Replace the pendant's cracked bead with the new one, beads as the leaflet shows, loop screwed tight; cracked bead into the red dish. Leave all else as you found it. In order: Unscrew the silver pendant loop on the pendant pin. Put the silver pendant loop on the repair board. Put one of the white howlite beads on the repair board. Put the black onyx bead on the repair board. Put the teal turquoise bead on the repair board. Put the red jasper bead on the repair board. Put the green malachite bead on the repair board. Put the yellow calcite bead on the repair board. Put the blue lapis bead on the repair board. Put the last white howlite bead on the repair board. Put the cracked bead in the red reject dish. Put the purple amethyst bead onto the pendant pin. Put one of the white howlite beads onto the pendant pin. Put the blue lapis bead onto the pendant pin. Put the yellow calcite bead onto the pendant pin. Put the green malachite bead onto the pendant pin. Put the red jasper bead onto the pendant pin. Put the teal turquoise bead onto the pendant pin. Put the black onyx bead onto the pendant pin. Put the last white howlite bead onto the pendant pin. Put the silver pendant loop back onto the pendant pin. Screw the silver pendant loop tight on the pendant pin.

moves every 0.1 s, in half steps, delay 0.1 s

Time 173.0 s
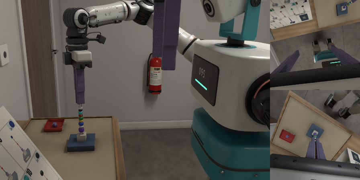C517 R457574443500600500531500405004e509498496 L515526376500600500496500600128e545480311

R498502500500542500500
R498502500500518500500
R500500500500502502500
R500498500500488502500
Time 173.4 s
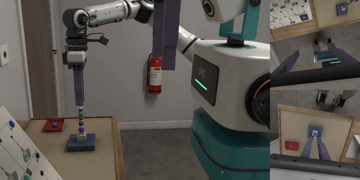C517 R457574443500600500512500401023e509497496 L514526376500600500496500600128e545480311

R500498500500470500500
R500500500502438500500
R500500500500408500500e492516508
R500500500500394500500
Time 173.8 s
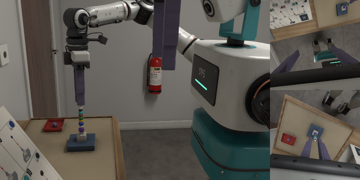C517 R457574443500600500546500411023e508499497 L514526376500600500496500600128e545480311

R500500500500392500500
R500500500500392500500e492520508
R500502500500392500500
R500500500500392500500
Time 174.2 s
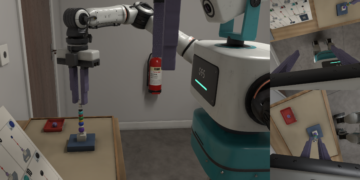C517 R457574443500600500599500484023e506505499 L514526376500600500496500600128e545481311

R500500500500392500500e492516506
R500500500500392500500
R500500500500392500500
R500502500500392500500
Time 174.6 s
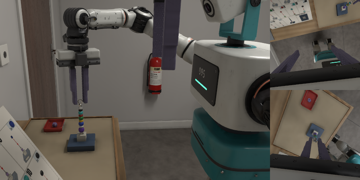C517 R457574443500600499578500563023e504509501 L515526376500600500496500600128e545480311

R500500500502392500500e494512501
R500500500502392500500
R500500498500398500477
R500502500500426500500
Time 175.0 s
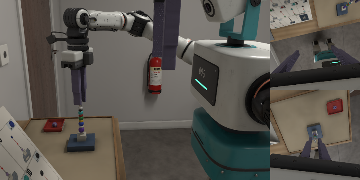C517 R457574443500600500507500600023e503512502 L515526376500600500496500600128e545480311

R500500502500458500500
R500500500500482500500
R500500500500498500500
R500500500500512500500
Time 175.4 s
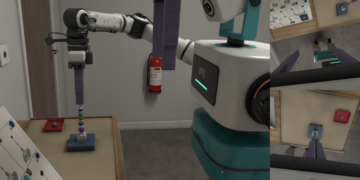C517 R457574443500600500488500599004e503514502 L515526376500600500496500600128e545480311

R500500500500530500500e503488495
R500500500500562500500
R500500500500592500500
R500500500500606500500
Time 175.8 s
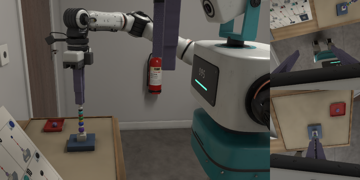C517 R457574443500600500533500594004e504511502 L515526376500600500496500600128e545481311

R500500500500608500500e506480493
R500500500500608500500
R500500500500608500500
R500500500500608500500e508480494
